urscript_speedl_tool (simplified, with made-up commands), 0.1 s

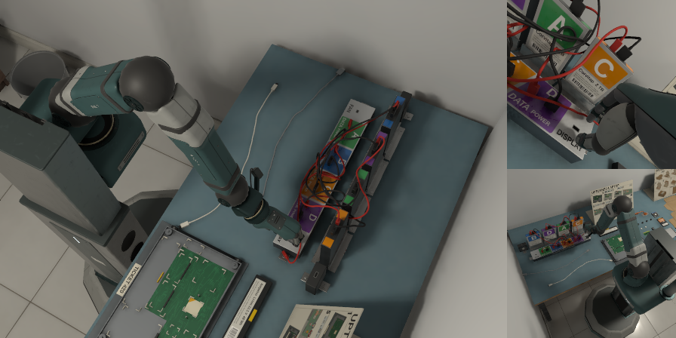R -14 1373 492, 8 100 -1, 87 -7 -49, 13, tips 16 27 124, 15 67 125, 6 44 74. Base. Camera 1431, -7 89 45, 100 7 0

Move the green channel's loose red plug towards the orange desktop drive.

speedl(in_tool([-0.001, 0.002, -0.004, 0.01, 0.00, -0.03]), a=5)
rq_move(222)
set_thumb([0.000, 0.000, 0.000])
set_index([0.000, 0.000, 0.000])
set_middle([0.000, 0.000, 0.000])
set_base([0.000, 0.000, 0.00])
